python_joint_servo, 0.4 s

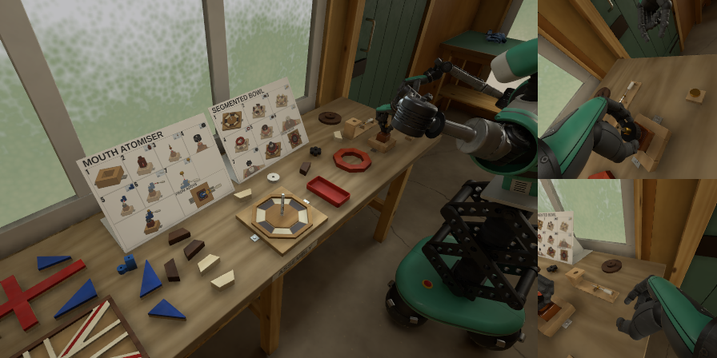R joints 50 57 -25 104 87 -62 32, 572 -187 129, -10 64 -76, 99 15 0, 16, tips 15 26 125, 15 69 126, 6 44 74, -10 40 66, -21 39 60. L joints 129 47 -115 121 71 -49 53, 509 60 95, 0 -1 -100, -86 50 -1, 29, tips 16 -23 124, 24 -68 125, 6 -67 125, -10 -43 56, -22 -42 51. Torso joints 156. Base. Camera -19 1269 789, 56 -54 -63, -69 -73 1
right.servo_j([0.881, 0.994, -0.439, 1.823, 1.512, -1.075, 0.551])
right.gripper.move(0.016)
right.move_thumb(0.015, 0.026, 0.125)
right.move_index(0.015, 0.069, 0.126)
right.move_middle(0.006, 0.044, 0.074)
right.move_ring(-0.010, 0.040, 0.066)
right.move_little(-0.021, 0.039, 0.060)
left.servo_j([2.243, 0.812, -2.010, 2.104, 1.246, -0.855, 0.929])
left.gripper.move(0.029)
left.move_thumb(0.016, -0.023, 0.124)
left.move_index(0.024, -0.068, 0.125)
left.move_middle(0.006, -0.067, 0.125)
left.move_ring(-0.010, -0.043, 0.056)
left.move_little(-0.022, -0.042, 0.051)
torso.move(0.156)
base.move(0.000, 0.000, 0.000)

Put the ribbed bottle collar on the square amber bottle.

right.servo_j([0.886, 0.994, -0.438, 1.825, 1.512, -1.079, 0.554])
right.gripper.move(0.015)
right.move_thumb(0.015, 0.025, 0.125)
right.move_index(0.015, 0.068, 0.126)
right.move_middle(0.006, 0.043, 0.074)
right.move_little(-0.021, 0.040, 0.060)
left.servo_j([2.043, 0.865, -1.816, 1.893, 1.862, -0.817, -0.265])
left.gripper.move(0.014)
left.move_thumb(0.017, -0.045, 0.118)
left.move_index(0.022, -0.055, 0.121)
left.move_middle(0.006, -0.058, 0.122)
left.move_little(-0.021, -0.042, 0.051)
torso.move(0.154)
